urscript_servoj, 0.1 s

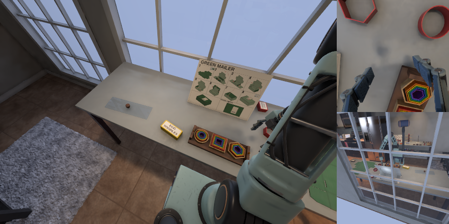R joints -1 35 -29 115 28 37 14, 433 -168 92, -1 1 -100, -86 -50 0, 91. Torso joints 385. Base. Camera -14 165 710, 52 24 -82, 41 -91 0
servoj([-0.0097, 0.6176, -0.4981, 2.0024, 0.4831, 0.6527, 0.2373])
rq_move(88)
set_torso([0.385])
set_base([0.000, 0.000, 0.0000])

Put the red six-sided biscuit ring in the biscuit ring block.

servoj([0.0412, 0.7140, -0.5042, 1.8250, 0.5011, 0.7347, 0.2050])
